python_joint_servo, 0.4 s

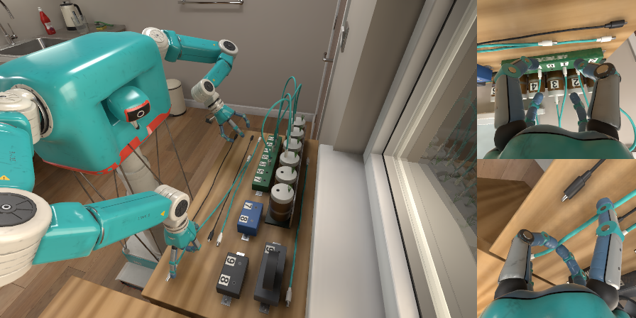R joints 77 59 -107 116 73 -55 77, 360 -257 29, -1 0 -100, 100 1 -1, 2, tips 0 -7 111, 76 0 122, 0 8 111, -76 0 122. L joints 53 59 -79 141 20 -88 44, 384 218 123, 63 1 -77, -48 79 -38, 72, tips 0 42 123, 42 0 123, 0 -43 123, -43 0 123. Torso joints 474. Base. Camera 628 -539 672, -24 72 -66, 96 29 -4
right.servo_j([1.350, 1.031, -1.875, 2.026, 1.269, -0.953, 1.347])
right.gripper.move(0.002)
right.move_thumb(0.000, -0.007, 0.111)
right.move_index(0.076, 0.000, 0.122)
right.move_middle(0.000, 0.008, 0.111)
right.move_ring(-0.076, 0.000, 0.122)
left.servo_j([0.922, 1.034, -1.374, 2.467, 0.352, -1.542, 0.767])
left.gripper.move(0.072)
left.move_thumb(0.000, 0.042, 0.123)
left.move_index(0.042, 0.000, 0.123)
left.move_middle(0.000, -0.043, 0.123)
left.move_ring(-0.043, 0.000, 0.123)
torso.move(0.474)
base.move(0.000, 0.000, 0.000)

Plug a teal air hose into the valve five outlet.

right.servo_j([1.309, 1.012, -1.883, 1.989, 1.232, -0.929, 1.349])
right.gripper.move(0.000)
right.move_thumb(0.000, -0.001, 0.106)
right.move_middle(0.000, -0.004, 0.102)
right.move_ring(-0.075, 0.000, 0.122)
left.move_thumb(0.000, 0.043, 0.123)
left.move_index(0.043, 0.000, 0.123)
left.move_middle(0.000, -0.043, 0.124)
